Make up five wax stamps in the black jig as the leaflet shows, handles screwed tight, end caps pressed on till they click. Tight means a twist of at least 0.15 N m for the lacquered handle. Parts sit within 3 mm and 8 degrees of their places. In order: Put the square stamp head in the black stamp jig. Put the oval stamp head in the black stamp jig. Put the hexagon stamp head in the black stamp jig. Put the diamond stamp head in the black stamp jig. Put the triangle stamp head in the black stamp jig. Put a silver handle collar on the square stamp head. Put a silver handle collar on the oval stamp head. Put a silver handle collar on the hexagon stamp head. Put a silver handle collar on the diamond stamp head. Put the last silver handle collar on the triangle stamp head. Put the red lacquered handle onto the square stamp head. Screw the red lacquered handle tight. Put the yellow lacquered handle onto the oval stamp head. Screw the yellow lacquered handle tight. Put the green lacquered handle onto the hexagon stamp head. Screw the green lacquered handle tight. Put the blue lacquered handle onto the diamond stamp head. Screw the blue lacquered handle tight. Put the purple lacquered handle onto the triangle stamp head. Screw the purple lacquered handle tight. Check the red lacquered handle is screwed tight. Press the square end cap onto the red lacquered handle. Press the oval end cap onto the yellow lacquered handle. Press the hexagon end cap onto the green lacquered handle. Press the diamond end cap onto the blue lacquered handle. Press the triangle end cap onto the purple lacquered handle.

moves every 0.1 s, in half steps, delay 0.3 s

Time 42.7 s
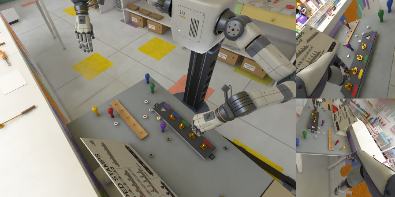C551 R417634455500600500508500400096t515488623i521606624m504606625r487607622l472604602e444583554 L543674347497600499600503501003t515467624i516442626m506456567r490459560l479459554e642643376

L430500583500492500500
L428500583500492500500
L428502583500492500500
L436516576500494500500
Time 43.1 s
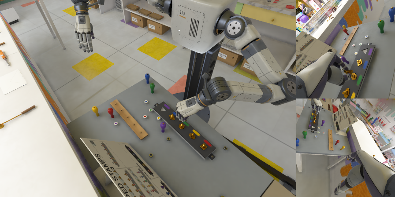C551 R417634455500600500508500400096t515488623i521606624m504606625r487607622l472604602e444583554 L528674364496600499600504506003t515467624i516442626m506456567r490459560l479459554e632651374

L446538564500496500500
L466548542501496502500
L483544519
L498528505500500500500
